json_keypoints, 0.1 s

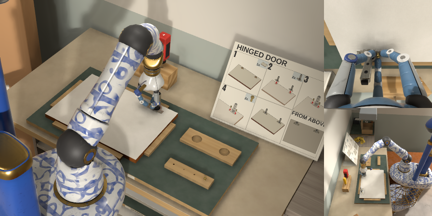R 538 141 58, -1 0 -100, 36 93 0, 15, tips 0 -15 146, 14 7 147, -13 8 146. Base. Camera -597 -817 1411, 57 46 -68, 65 -76 4
{"arm": {"points": [539.0, 140.4, 178.2, 531.9, 124.6, 58.2, 544.6, 157.2, 58.2], "thumb": [0.0, -15.4, 146.1], "index": [14.0, 7.4, 146.6], "middle": [-13.2, 7.7, 146.1]}, "base": [0.0, 0.0, 0.000]}

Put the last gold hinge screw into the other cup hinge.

{"arm": {"points": [538.2, 140.8, 183.9, 530.5, 123.5, 63.9, 544.4, 159.1, 64.0], "thumb": [0.0, -17.2, 146.1], "index": [14.2, 7.5, 146.5], "middle": [-15.0, 8.6, 146.1]}}
